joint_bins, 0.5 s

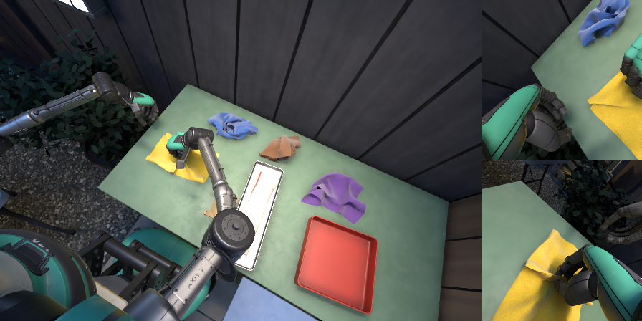R joints 64 17 -81 65 96 -54 -58, 493 41 785, -1 -1 -100, -6 100 -1, 0, tips 15 43 122, 22 56 125, 4 56 124, -13 53 122, -28 55 109. L joints 46 41 -47 90 45 -73 24, 548 211 845, -21 4 -98, -96 17 22, 23, tips 15 -28 124, 21 -65 125, 4 -65 125, -13 -66 122, -28 -68 109. Torso joints 287. Base. Camera 238 -305 1560, 41 15 -90, 45 -89 5

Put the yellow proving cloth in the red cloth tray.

138 136 132 147 126 119 144 0 128 130 128 128 127 128 128 126 128 128 126 128 128 126 128 128 128 128 128 128 128 128 60 128 128 128 128 128 128 128 128 128 128 128 128 128 128 128 128 128 128 128
